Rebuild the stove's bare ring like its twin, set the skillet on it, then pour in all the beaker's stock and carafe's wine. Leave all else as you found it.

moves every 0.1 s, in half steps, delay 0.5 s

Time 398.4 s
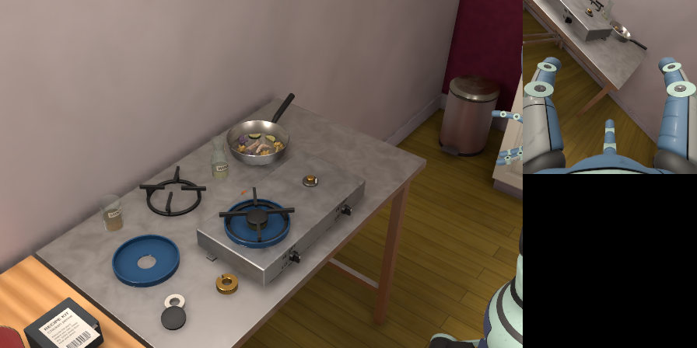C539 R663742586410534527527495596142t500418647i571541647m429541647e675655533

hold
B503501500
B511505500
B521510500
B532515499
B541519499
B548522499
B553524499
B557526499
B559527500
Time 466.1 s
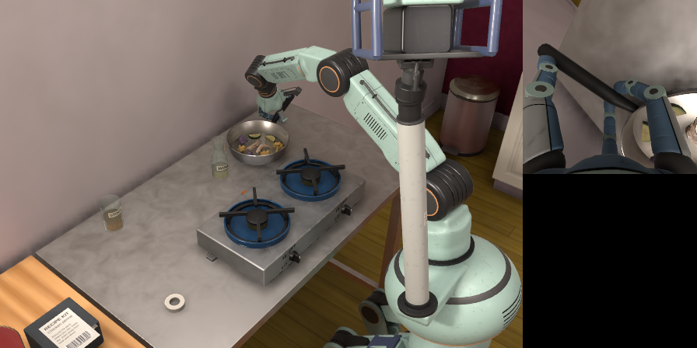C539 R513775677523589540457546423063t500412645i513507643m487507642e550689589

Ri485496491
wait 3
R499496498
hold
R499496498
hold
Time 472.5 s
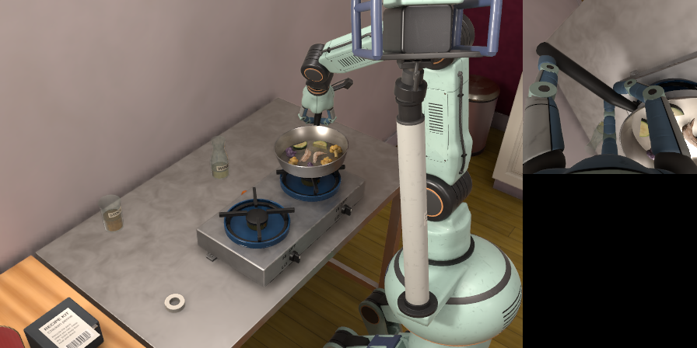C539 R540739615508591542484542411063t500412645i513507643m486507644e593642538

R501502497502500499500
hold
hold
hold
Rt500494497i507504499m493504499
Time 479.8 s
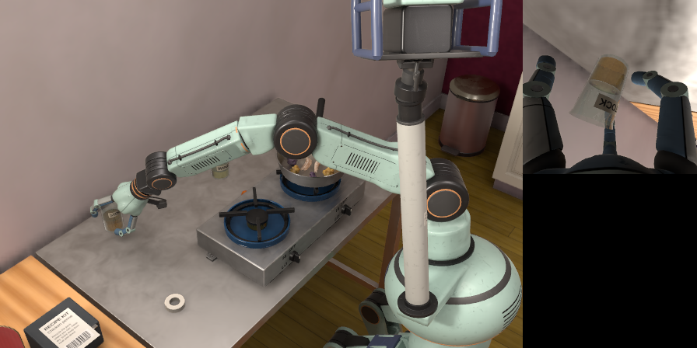C539 R397775554436575518473500404095t500415645i535520646m465520646e519699538

Rt500511499m507496499
Rt500509498i495497499m505497499
Rt500510498i492495498m508496498
Rt500511497i490492496m511493496
Rt500515497i488490494m512492495
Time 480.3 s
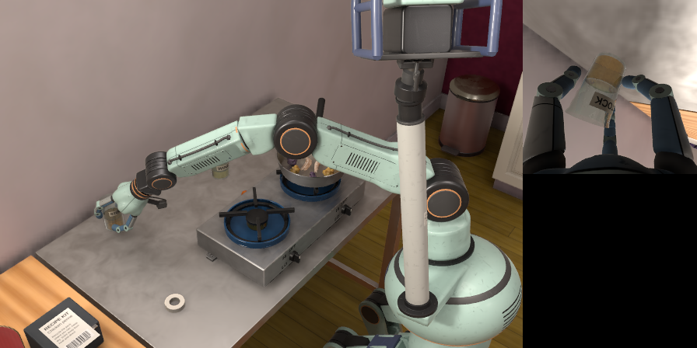C539 R397775554436575518473500404056t500446653i524514648m476514647e519699538

Rt500519496i488489494m513491494
Rt500524495i489488494m512490494
Rt500526495i490486494m512489494
hold
R500500500
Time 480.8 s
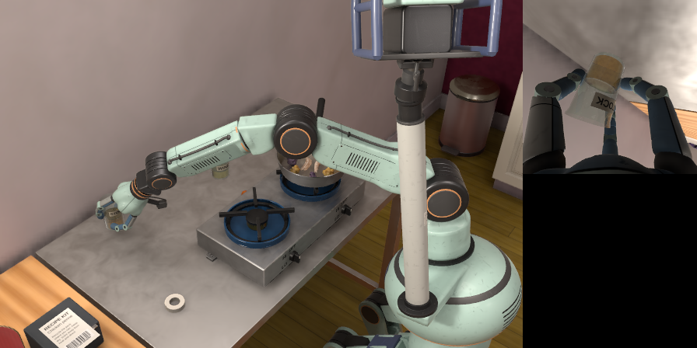C539 R397775554436575518473500404049t500452650i521513648m479513648e519699538

R500492500
R502480499498500501500
R507458500
R517440502497504499500
R540434498492512498500
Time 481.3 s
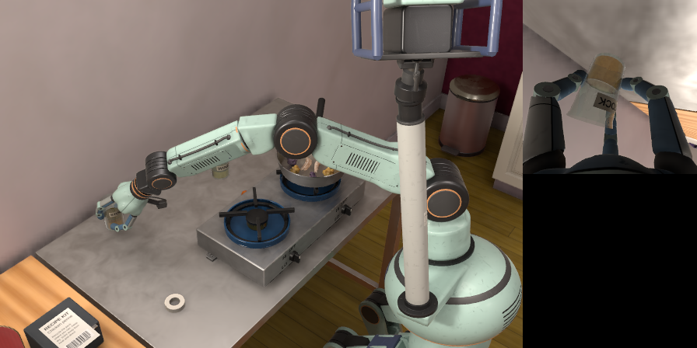C539 R397775554436575518473500404048t500454649i521514648m480514648e519699538

R563438496487520498500
R575442498485524497500
R581446497484526496500
R583446496484526496500
R583446496484524496500
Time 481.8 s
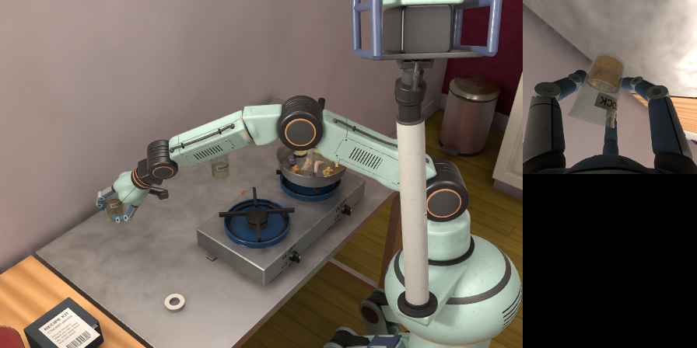C539 R400765554436575518470498405048t500455649i522515648m480515648e522693539

R584448498483526494500
R584448498483526494500
R584450498484526496500
R587452499484528496500
R587456499482528497500
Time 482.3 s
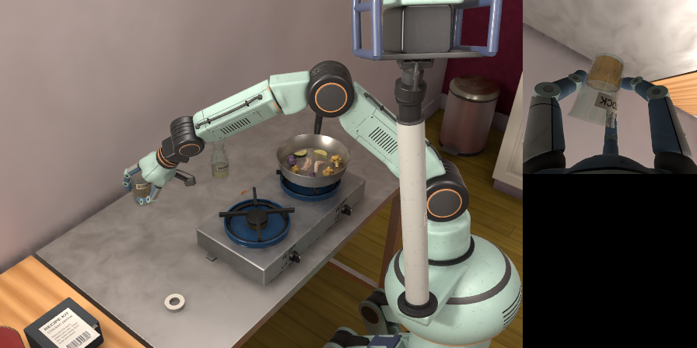C539 R421749553442579521449485415048t500455649i522515648m480515648e537671539

R591460498482526497500
R594470499484526496500
R596480498485528495500
R596492498485528495500
R597498500485528495500
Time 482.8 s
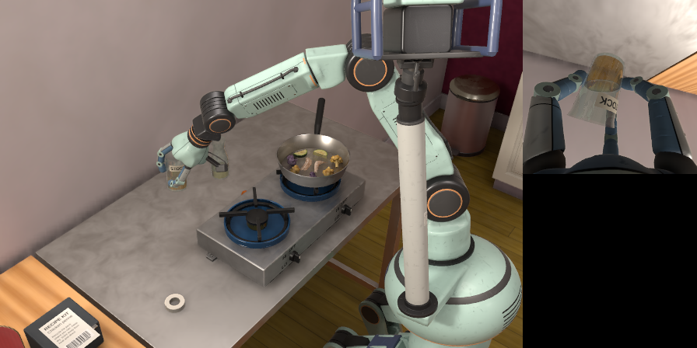C539 R445736552450584521430475434048t500455649i522515648m481515648e556656539

R599498501487528494500
R599500501488528495500
R598500502488530495500
R596500503488530495500
R598500506488530495500
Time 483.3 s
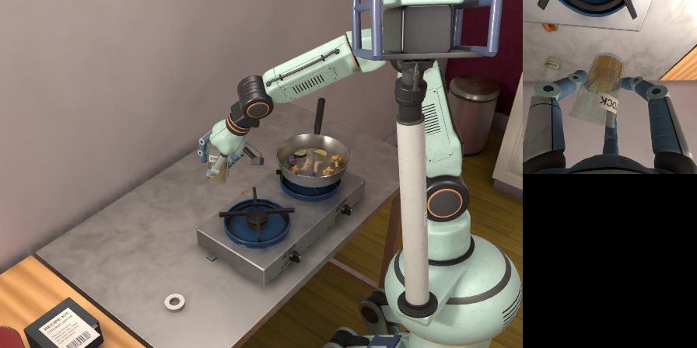C539 R471731552457588520415468458048t500455649i522515648m480515648e577646540

R597498509488528495500
R585498511490524494500
R566500511493520495500
R545500511495516496500
R527500507496510498500
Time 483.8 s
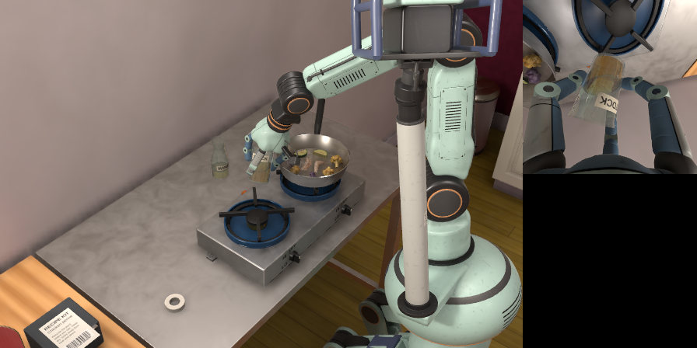C539 R498731552465592520406467486048t500455649i522515648m480515648e599642539

hold
R503498501
hold
hold
R500504500496500500500
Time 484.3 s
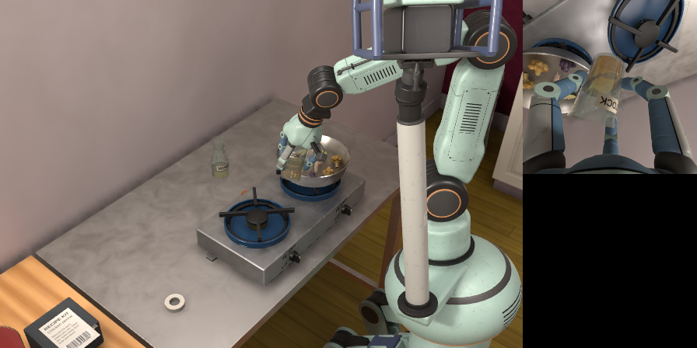C539 R517730555471594519405470507048t500455649i522515648m480515648e616642537

R500508500490500503500
R500514500483500510500
R501516502476500514500
R500512504471500517500
R500506507469502518500
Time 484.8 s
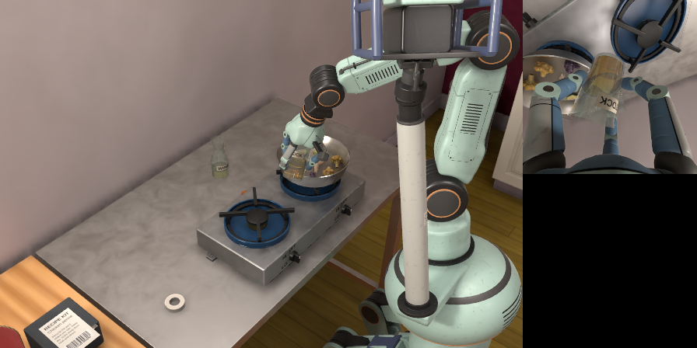C539 R518731555472594519405470508048t500455649i522515648m480515648e617642537

R501504506472502516500
R500502504476500514500
R501502502481500511500
R501500502484500509500
R501500502488500507500
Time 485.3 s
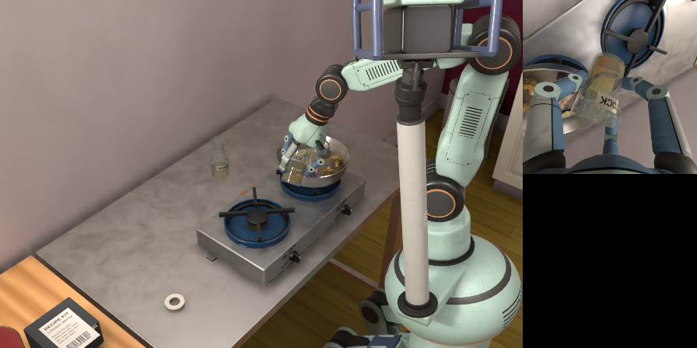C539 R517734555461592499409462515048t500455649i522515648m480515648e618642531

R499500503491500505500
R500498500493500504500
R500498500493500504500
R501500502493500504500
R501500502495500503500
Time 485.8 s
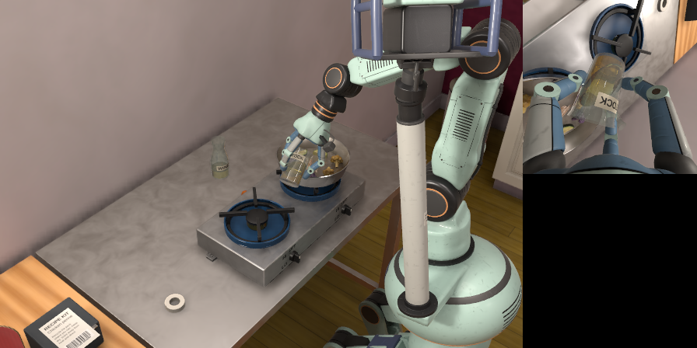C539 R517735555451585481414455524048t500455649i522515648m480515648e614642525

R501500502495500503500
R503500501495500503500
R503500501495500503500
R500498500493500504500
R501498502493500504500
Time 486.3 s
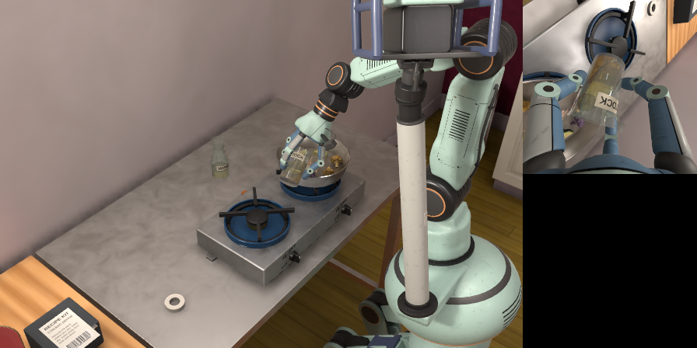C539 R517734555447581476416453527048t500455649i522515648m480515648e611641525

R501500502494500501500
R501500502495500503500
R501500502495500503500
R501498502493500504500
R501498502493500504500
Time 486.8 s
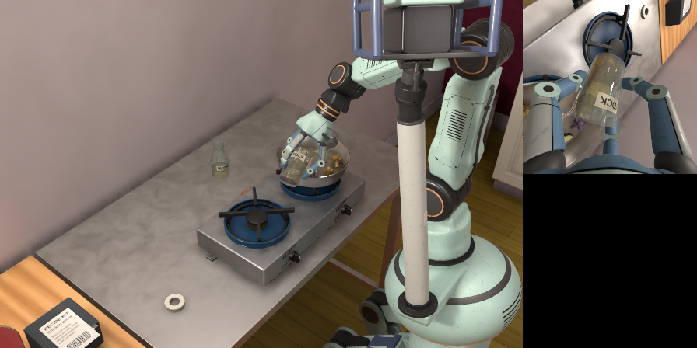C539 R517734555444578471417452530048t500455649i522515648m480515648e609641524

R501500502495500503500
R501500502495500503500
R501498502495500503500
R501498502495500503500
R501500502492500502500
